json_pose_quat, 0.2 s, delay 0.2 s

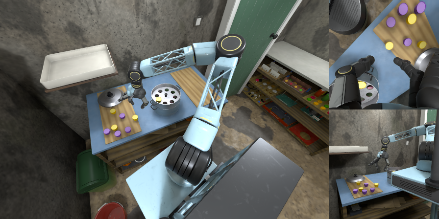R 576 -44 222, 7 12 -99, 85 52 12, 53, tips 0 -39 176, 30 124 157, 0 37 178, -30 124 157. Camera -1 157 926, 48 -37 -80, -61 -79 0
{"arm": {"position": [0.576, -0.044, 0.222], "rotation": [0.000, -0.487, -0.871, -0.069], "gripper": 0.053, "thumb": [0.000, -0.039, 0.176], "index": [0.030, 0.124, 0.157], "middle": [0.000, 0.037, 0.178], "ring": [-0.030, 0.124, 0.157]}}

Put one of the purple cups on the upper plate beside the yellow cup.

{"arm": {"position": [0.573, 0.060, 0.218], "rotation": [0.005, -0.449, -0.891, -0.072], "index": [0.030, 0.124, 0.156]}}
